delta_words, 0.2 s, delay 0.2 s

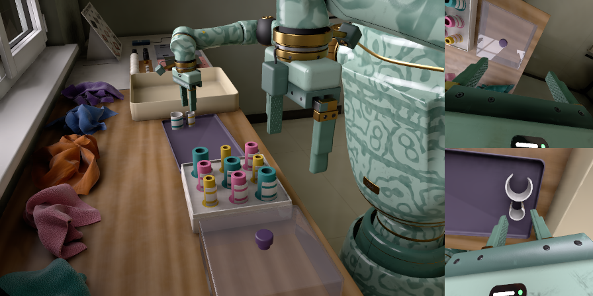R -123 475 1204, 1 100 1, -57 -1 82, 43. L 93 243 469, 0 100 0, 34 0 -94, 110. Base. Camera 552, -1 47 88, 100 2 0

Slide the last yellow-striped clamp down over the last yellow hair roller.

R right 2 down 23 near 1 L right 0 B500500500
